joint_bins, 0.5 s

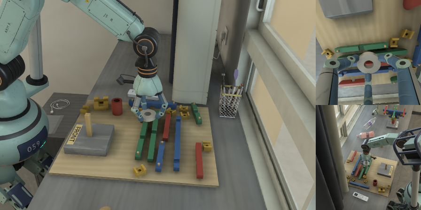R joints -15 17 98 -3 53 -56, 460 126 922, 1 1 -100, 30 95 1, 50, tips 0 -33 146, 30 16 146, -29 16 146. Torso joints 186. Base. Camera 801 -591 1466, -33 77 -54, 91 41 3

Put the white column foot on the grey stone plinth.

144 75 192 131 118 140 64 128 128 128 128 128 128 128 128 128 128 128 128 128
